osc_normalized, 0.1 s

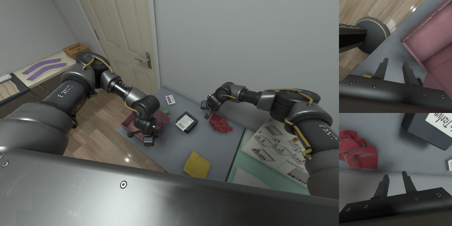R 636 -187 118, 40 -2 -91, 5 100 0, 36. L 334 141 159, 0 -1 -100, 99 14 0, 40. Base. Head 8 56. Camera 121 11 783, 55 8 -83, 14 -99 0

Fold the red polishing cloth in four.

[0.015, -0.127, -0.045, 0.000, 0.003, -0.062, 0.35, 0.000, 0.000, 0.000, 0.000, 0.000, 0.000, 0.28, 0.000, 0.000, 0.000, 0.000, 0.000]
